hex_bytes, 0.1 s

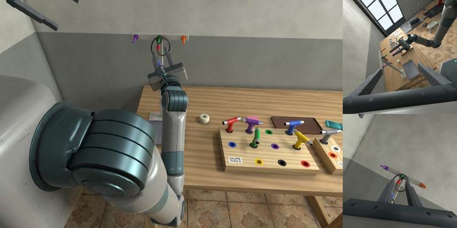R -40 352 795, -21 -20 96, 94 -30 14, 38. L -340 187 741, 78 62 3, -27 38 -88, 128. Camera 1535, 0 64 77, 100 -1 0

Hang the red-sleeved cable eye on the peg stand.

81C7DE75C800800800B49800800800800800800000
